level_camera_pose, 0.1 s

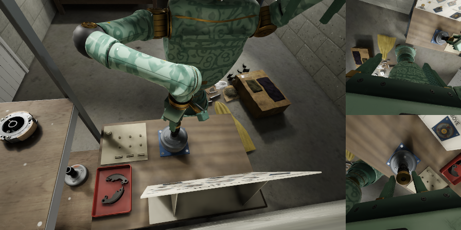R 43 513 313, -1 100 0, -48 0 -87, 44. L 365 205 461, 0 100 -3, -99 -1 -14, 110. Base. Camera 1527, 5 83 56, 100 -6 0
R511628328499600500452500413044 L591551365500600497401499486110 B500500500

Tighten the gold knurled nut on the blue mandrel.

R511628328500600500500500400044
